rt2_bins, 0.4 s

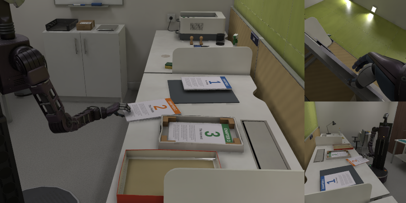R 550 -147 5, 75 -38 -55, 49 -24 84, 29, tips 12 18 105, 18 60 106, 3 60 105, -11 61 102, -23 62 91. Base. Camera -370 -1448 812, 59 69 -42, 76 -65 -1

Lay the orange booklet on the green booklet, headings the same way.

0 132 126 128 128 128 128 162 128 128 128 128 128 128 128 128 128 128 128 128 128 128 128 128 128 128
